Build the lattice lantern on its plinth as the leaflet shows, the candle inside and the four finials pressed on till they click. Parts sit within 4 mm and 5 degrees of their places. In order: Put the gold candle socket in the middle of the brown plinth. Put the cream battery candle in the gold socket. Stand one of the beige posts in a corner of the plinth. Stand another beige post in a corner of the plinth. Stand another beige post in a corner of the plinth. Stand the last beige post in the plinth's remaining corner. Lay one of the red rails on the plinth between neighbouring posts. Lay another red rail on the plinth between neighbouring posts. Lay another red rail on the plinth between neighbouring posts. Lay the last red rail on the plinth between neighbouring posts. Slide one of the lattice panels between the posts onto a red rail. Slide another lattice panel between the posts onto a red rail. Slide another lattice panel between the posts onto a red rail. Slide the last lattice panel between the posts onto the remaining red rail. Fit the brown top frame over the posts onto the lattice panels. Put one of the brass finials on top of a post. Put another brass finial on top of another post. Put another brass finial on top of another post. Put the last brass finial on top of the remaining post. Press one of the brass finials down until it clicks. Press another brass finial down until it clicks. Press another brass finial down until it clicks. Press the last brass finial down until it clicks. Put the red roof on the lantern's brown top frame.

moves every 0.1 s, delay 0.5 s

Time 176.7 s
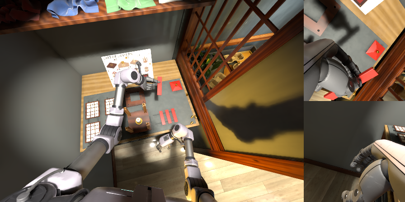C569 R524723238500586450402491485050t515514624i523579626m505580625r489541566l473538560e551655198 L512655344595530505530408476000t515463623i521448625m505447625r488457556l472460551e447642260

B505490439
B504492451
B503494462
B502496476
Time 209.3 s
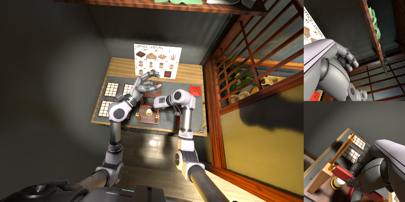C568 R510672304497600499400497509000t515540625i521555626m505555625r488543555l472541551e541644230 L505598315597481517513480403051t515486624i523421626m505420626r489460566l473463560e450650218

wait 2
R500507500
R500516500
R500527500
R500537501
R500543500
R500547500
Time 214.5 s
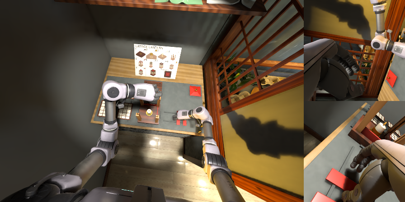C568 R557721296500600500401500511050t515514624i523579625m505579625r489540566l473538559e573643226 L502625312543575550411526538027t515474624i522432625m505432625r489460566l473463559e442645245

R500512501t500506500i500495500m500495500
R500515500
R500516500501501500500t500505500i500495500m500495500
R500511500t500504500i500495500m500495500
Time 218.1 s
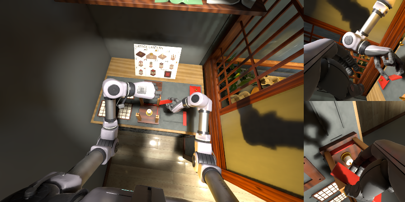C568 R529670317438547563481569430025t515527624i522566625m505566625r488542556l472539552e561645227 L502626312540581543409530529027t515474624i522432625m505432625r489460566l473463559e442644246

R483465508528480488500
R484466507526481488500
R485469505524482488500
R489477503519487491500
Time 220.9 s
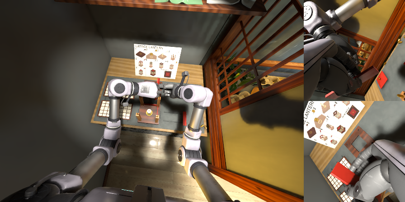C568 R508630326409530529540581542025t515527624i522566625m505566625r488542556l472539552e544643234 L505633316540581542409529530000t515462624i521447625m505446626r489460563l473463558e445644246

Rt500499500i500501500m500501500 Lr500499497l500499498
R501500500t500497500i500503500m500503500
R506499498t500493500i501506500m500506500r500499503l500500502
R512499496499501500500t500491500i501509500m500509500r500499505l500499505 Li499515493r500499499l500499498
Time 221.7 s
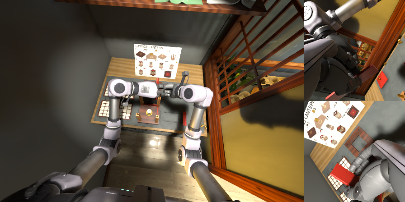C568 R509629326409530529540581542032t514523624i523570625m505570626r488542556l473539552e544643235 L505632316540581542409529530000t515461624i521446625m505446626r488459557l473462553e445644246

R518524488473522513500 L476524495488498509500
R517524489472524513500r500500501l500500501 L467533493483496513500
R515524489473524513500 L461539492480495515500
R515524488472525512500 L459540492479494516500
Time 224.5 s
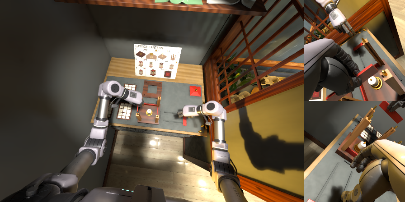C568 R559687294500600500401500514050t515514624i523579625m505579626r489540566l473537560e581643217 L475663308502600500400502509000t515461624i521446625m505446626r488458556l472461551e427644245

L499501500501503498500
L499501500501504497500
L499502499501505497500t503473487r500499499l500499500
L499502500501504498500
L499504500
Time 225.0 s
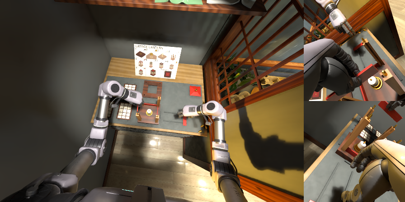C568 R559687294500600500401500514050t515514624i523579625m505579626r489540566l473537560e581643217 L475663308503600500400503509000t515461624i521446625m505446626r488458556l472461551e427644245

L500507500
L500511500
L500511500
L500508500
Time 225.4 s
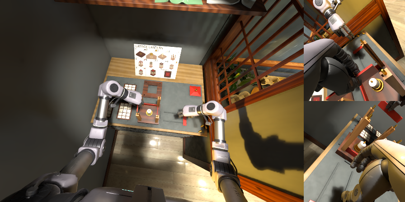C568 R559687294500600500401500514050t515514624i523579625m505579626r489540566l473537560e581643217 L475664308507600501401507516000t515461624i521446625m505446626r488457556l472460551e426644245

L500504500
hold
hold
L500501500
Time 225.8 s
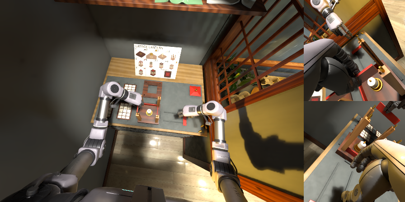C568 R559687294500600500401500514050t515514624i523579625m505579626r489540566l473537560e581643217 L475667308507600501402507516000t515461624i521446625m505446626r488457555l472460551e426644245

hold
L500502499
L500503499
L500504500
L500504501
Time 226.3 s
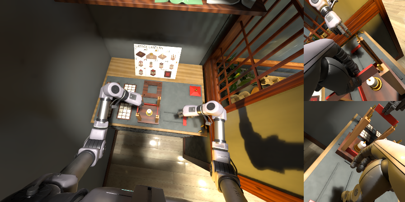C568 R559687294500600500401500514050t515514624i523579625m505579626r489540566l473537560e581643217 L475669308507600501402507516000t515461624i521446625m505446626r488457555l472460551e426644244

L500503500
L500502500
hold
hold
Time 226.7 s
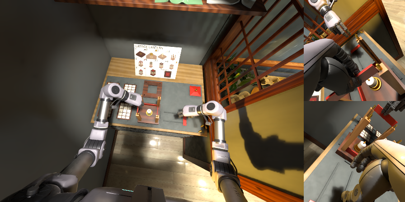C568 R559687294500600500401500514050t515514624i523579625m505579626r489540566l473537560e581643217 L475670308507600501402507516000t515461624i521446625m505446626r488457555l472460551e426644243

L500500500
hold
L500502500
L500507500
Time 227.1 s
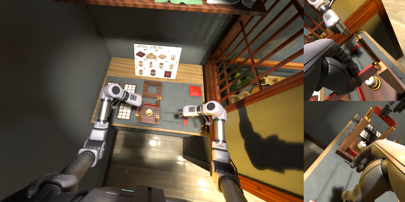C568 R559687294500600500401500514050t515514624i523579625m505579626r489540566l473537560e581643217 L475672308507600501402507516000t515461624i521446625m505446626r488457555l472460551e426645243

L500515500
L501527500
L501538501
L500543500
L499547500
L500546500
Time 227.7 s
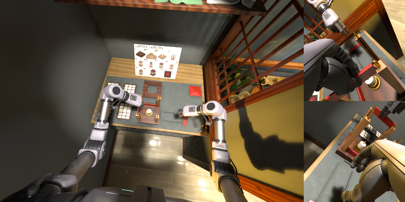C568 R559687294500600500401500514050t515514624i523579625m505579626r489540566l473537560e581643217 L475674308507600501402507516000t515461624i521446625m505446626r488457555l472460551e426645243

L500545500
L500541500
L500536500
L500527500
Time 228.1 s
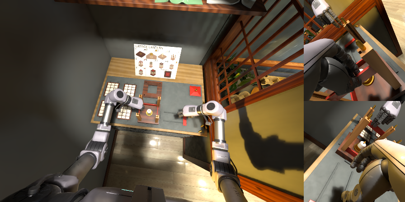C568 R559687294500600500401500514050t515514624i523579625m505579626r489540566l473537560e581643217 L475691309507600501402507516000t515461624i521446625m505447626r488457555l472460551e428646241

L500517500
L500510500
L500505500
L500502500
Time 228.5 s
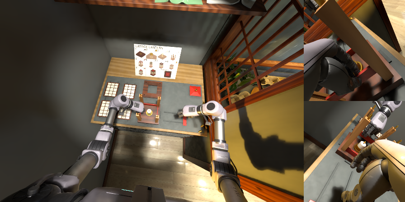C568 R559687294500600500401500514050t515514624i523579625m505579626r489540566l473537560e581643217 L475710309507600501402507516000t515461624i521446625m505446626r488457555l472460551e430646242

hold
hold
R504510501 Lt501486495i499508497m500509496
R509523502499499500500 Lt500499500i500501500m500501500
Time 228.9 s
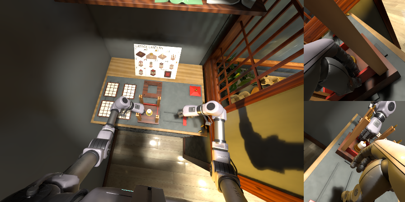C568 R559687294500600500401500514050t515514624i523579625m505579626r489540566l473537560e581643217 L475717308507600501402507516000t515461624i521446625m505447626r488457555l472460551e432645244

R514539502 Lt500501500i500499500m500499500
R519551503500499499500
R521555500501499499500 Lt500500499i500499499m500499499
R520551499 L500497500i500499500m500499500
R514538497 L500486501t500504500i500495500m500495500r500500501
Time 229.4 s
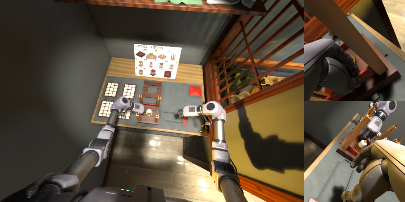C568 R559689295500600500401500514050t515514624i523579625m505579626r489540566l473537560e581643217 L475717309507600501402507516000t515461624i521446625m505446626r488457555l472460551e432645244

R507523498 L500473501t500508500i501492500m500491499r500502505l500501504
R503510500 L500457501t500507500i501494500m500493499r500503506
R501503500501501500500 L500444501t500503501r500502507l500501504
L500436501r500501505l500501504
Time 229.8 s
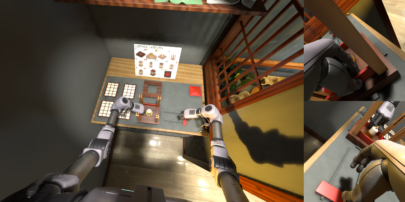C568 R568712295500600499401500512050t515514624i523579625m505579626r489540566l473537560e580641222 L475717309507600501402507516005t515464624i521444625m505444626r488457555l472460551e432645244

L500436499r500500504l500501504
L501440500502503499500l500501503
L502448502506507497500
L504461503513513495500r500500501
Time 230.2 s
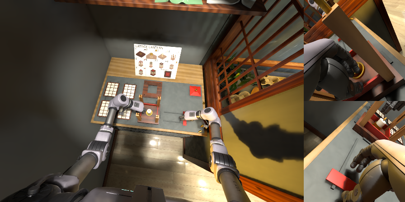C568 R571721295500600500401500512050t515514624i523579625m505579626r489540566l473537560e580640227 L475702309507600502402507516019t515470624i522437625m505437625r489460561l473461554e430646241

L506473506520518494500
L508482507524521494500
L509486508527523494500
L509488509529524494500
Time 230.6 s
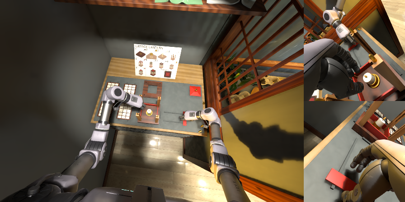C568 R571721295500600500401500513050t515514624i523579625m505579626r489540566l473537560e580640226 L476675309508600505402507519019t515470625i522436625m505436625r489460565l473462559e427645241

L509488509530523495500
L509488509531522496500
L509488509532521497500
L508488510532520499500
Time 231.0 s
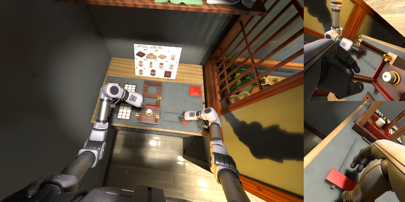C568 R571721295500600500401500513050t515514624i523579625m505579626r489540566l473537560e580640226 L478664312519594528410505544019t515470625i522436625m505436625r489460566l473462559e426645243

L508487510532520500500
L509487510533519501500
L508488510533518502500
L508487510534517504500
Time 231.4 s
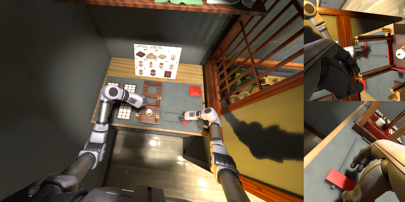C568 R571721295500600500401500513050t515514624i523579625m505579626r489540566l473537560e580640226 L484657318544568559433481572019t515470625i522436625m505436625r489460566l473462559e427645241

L508486511534516505500
L508487511534515505500
L508486511535514506500
L508485510535513508500
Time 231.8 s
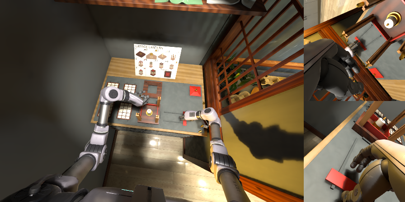C568 R571721295500600500401500513050t515514624i523579625m505579626r489540566l473537560e580640226 L488651323563536569455444570019t515470625i522436625m505436625r489460566l473462559e427646238

L508485510535512510500
L507485510535511511500
L507484510535511511500
L507485510534509512500
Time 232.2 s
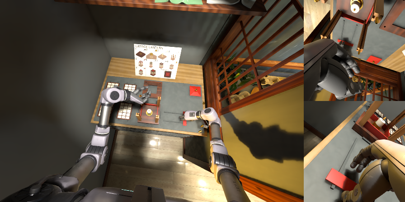C568 R571721295500600500401500513050t515514624i523579625m505579626r489540566l473537560e580640226 L492644327576510564473415545019t515470625i522436625m505436625r489460566l473462559e428647237

L507484510534508514500
L507483509534507515500
L507482509535506515500
L507483509534505516500
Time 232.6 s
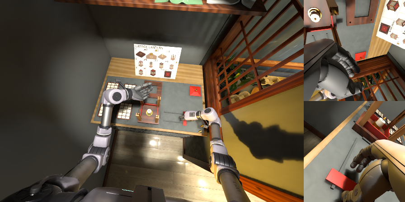C568 R571721295500600500401500513050t515514624i523579625m505579626r489540566l473537560e580640226 L496636331589490545493401492019t515470625i522436625m505436625r489460566l473462559e431647236

L507483508533504517500
L506483507532503517500
L506484506529502516500
L504488505522501513500
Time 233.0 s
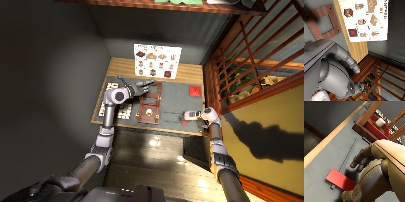C568 R571721295500600500401500513050t515514624i523579625m505579626r489540566l473537560e580640226 L500629335596490528508418443019t515470625i522436625m505436625r489460566l473462559e434647236

L503493503513500509500
L501496501507500504500
hold
hold
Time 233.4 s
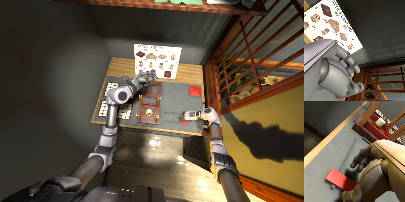C568 R571721295500600500401500513050t515514624i523579625m505579626r489540566l473537560e580640226 L502623337598502520519454413019t515470625i522436625m505436625r489460566l473462559e439647237

R500506500t500502500i500498500m500497499 Lt500501499i500498500m500499500
R500513501500499500500t500505500i500495500m500494499 Lt500504499i500496500m500496500
R499516501 L499500500
R499515501t500505500i500495500m500495500 Lt500503500
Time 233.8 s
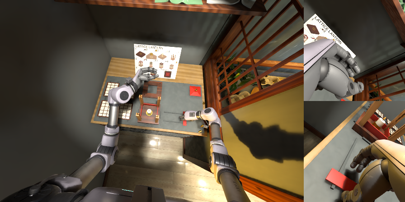C568 R571721295500600500401500513050t515514624i523579625m505579626r489540566l473537560e580640226 L504619339597511521522479405019t515470625i522436625m505436625r489460566l473462559e442647237

R500510499t500504500i500495500m500496500
R501504500t500504500i500495500m500496500
Rt500504500i499495500m500496500
Rt500505500i499495500m500496500
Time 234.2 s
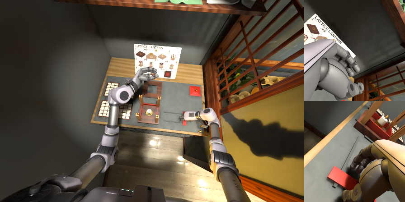C568 R571725295500600500401500512044t515517625i523576625m505575625r489540566l473537560e580640228 L504619339597511521522478405024t515472624i522434625m505434625r489460566l473462559e442647237

Rt500505500i499495500m500496500
Rt500505500i499494500m500496500
Rt500504499i500498499m500499500
Rt501511497i500495498m500496498r500500498l500500498
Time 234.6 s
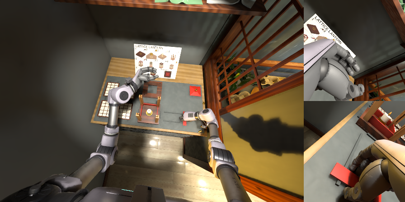C568 R571728295500600500401500512035t515521625i523571625m505571625r489540566l473537560e579638232 L503619339597511521522478405027t515474624i522433625m505432625r489460566l473462559e441647237

R500496500t501519494i499492497m500493497r500500497
R499488501t502521494i499490497m500491497r500500497l500500497
R495476505502498502500i499489497m500491497r500500497
R490465510506497504500r500500497l500500498
R480457517511495506500r500500497l500500498
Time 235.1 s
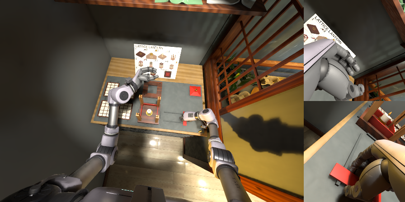C568 R571728295500600500401500512027t515524625i522566626m505567625r489540566l473537560e579638232 L503619339597511521522478405027t515474624i522433625m505432625r489460566l473462559e441647237

R471453522514493508500r500500497l500500498
R466451526518492509500
R466450527521491509500r500501497l500501498
R465450526523492508500
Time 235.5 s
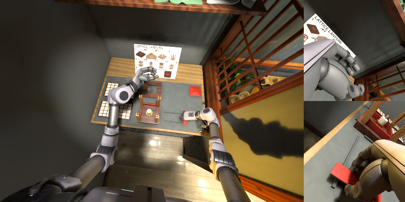C568 R570722296499600501401499511025t515527624i522566625m505566625r489540563l473537557e580640228 L503619339597511521522478405027t515474624i522433625m505432625r489460566l473462559e441647237

R464448527524493507500
R466450524524495506500r500501499l500501498
R466448524525496506500
R466449523526497505500
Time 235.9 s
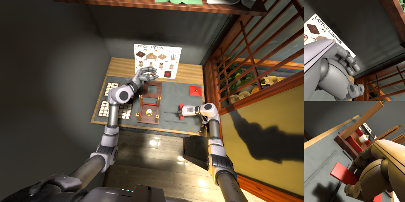C568 R558702306488597522401487500025t515526624i522566625m505566625r489540559l473537554e578642224 L503619339597511521522478405027t515474624i522433625m505432625r489460566l473462559e441647237

R466448523526499504500
R467448521526502503500r500501499l500501499
R467447520526504503500
R470450519524505503500
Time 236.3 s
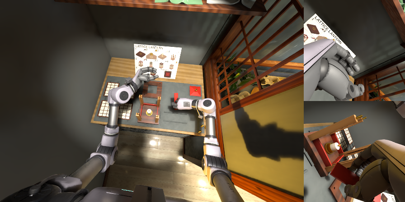C568 R543679318475582552403481483025t515526624i522566625m505566625r488541557l473539552e572644223 L503619339597511521522478405027t515474624i522433625m505432625r489460566l473462559e441647237

R473453517522505502500
R480463512516505502500
R487475508510504502500
R495488504505502501500
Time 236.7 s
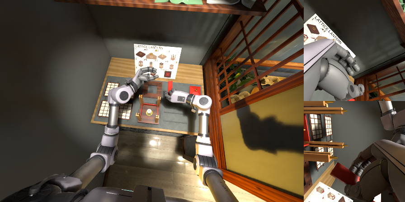C568 R528655329471554579404484475025t515526624i522566625m505566625r488542556l472539551e561646224 L503619339597510521522478405027t515474624i522433625m505432625r489460566l473462559e441647237

R499497501502500500500
hold
hold
hold
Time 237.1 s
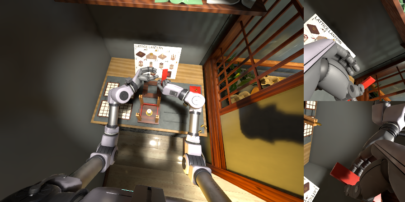C568 R516634337476526593403489478025t515526624i522566625m505566625r488543555l472540550e548646225 L503619339597511521522478405027t515474624i522433625m505432625r489460566l473462559e441647237

hold
L504501501t500497500i500502500m500503500
L510502503499500500500t500495500i500503500m500504500
L516502504i500504500m500504500
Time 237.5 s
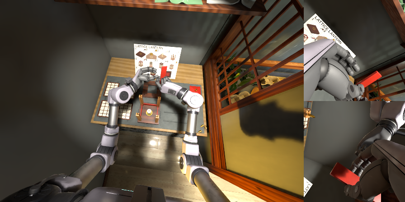C568 R515630338477522595403489479025t515526624i522566625m505566625r488543555l472540550e546646225 L503619339597511521522478405027t515474624i522433625m505432625r489460566l473462559e441647237

L519503505499500500500t500496500i500504500m500505500
L516502504499500499500t500497500i500504500m500505500
L510501503t500497500i500504500m500505500
Lt500497500i500504500m500505500
Lt500496500i500504500m500505500
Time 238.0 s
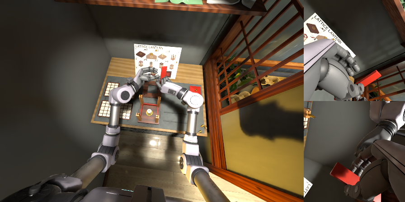C568 R515631338477522595403489479025t515526624i522566625m505566625r488543555l472540550e546646225 L506619340597511520522478405023t515472624i522434625m505435625r489460566l473462559e444647237

L500500500i500504500m500505500
Lt500496500i500504500m500505500
Lt500496500i500504500m500500499
Lt500501500i500504500m500499499
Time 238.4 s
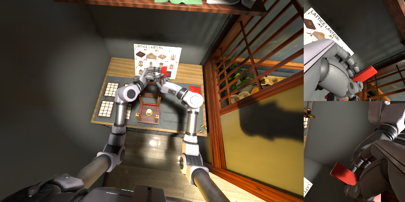C568 R515631338477522595403489479025t515526624i522566625m505566625r488543555l472540550e546646225 L512620341597510520522477405013t515467624i522439625m505441625r489460566l473462559e451646238

Lt500499500m500502499
Lt501488496i500505498m500508497r500500499
Lt503475490i499509495m500513494r500500497l500500498
Lt504468485i499513493m500515492
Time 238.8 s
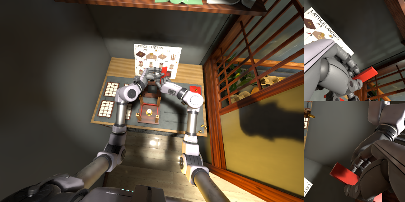C568 R515631338477522595403489479025t515526624i522566625m505566625r488543555l472540550e546646225 L512620341597510520522477405005t515464624i521444625m505445626r489460566l473462559e451646238

Rt502515496i499492498m500493497 Lt504470486i499514494r500500497l500500497
R500499500t501505499i500497499m500497499 Li499514494m500515492r500500497
Rt500499500i500501500m500501500 L500499500l500500498
R500499500 Lr500500497l500500498
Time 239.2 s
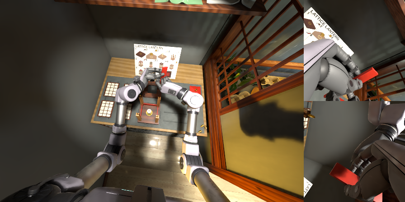C568 R515631338477522595403489479025t515526624i522566625m505566625r488543555l472540550e546646225 L512620341597510520522477405004t514465625i521446626m505445625r489460566l473462559e451646238

Ri500501500m500501500
Rt500499500i500501500m500501500 Lr500499497l500499498
Rt500497500i500503500m500503500
R500500499t500493500i501507500m500507500r500499503l500499503
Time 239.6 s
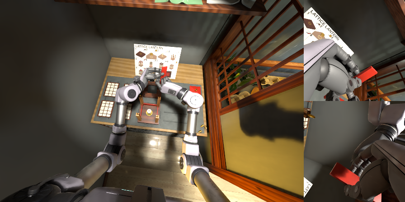C568 R515630338477522595403489479025t515526624i522566625m505566625r488543555l472540550e546646225 L512620341597510520522477405000t514461624i521446625m505446625r489460562l473462556e451646238

R501500497t500491500i501510500m500509500r500499505l500499504 Lr500499498l500499498
R502499491i501508500m500508500r500499505l500499505
R503497485r500499506l500499505
R503497485r500499505l500499504
